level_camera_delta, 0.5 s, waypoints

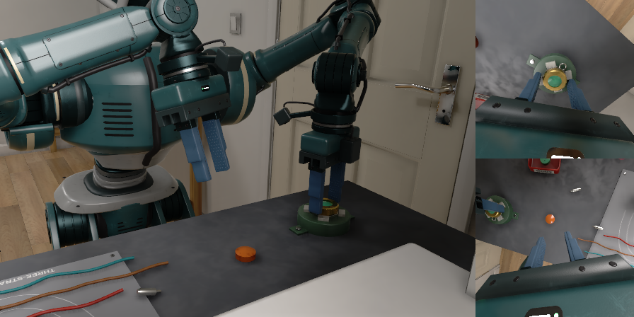R -30 203 557, 28 95 -16, -49 0 -87, 38. L 155 291 654, 1 100 -1, 65 0 76, 52. Base. Camera 336, 1 32 95, 100 -3 0

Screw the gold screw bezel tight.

R500500500 L500500500500498500487 B500500500
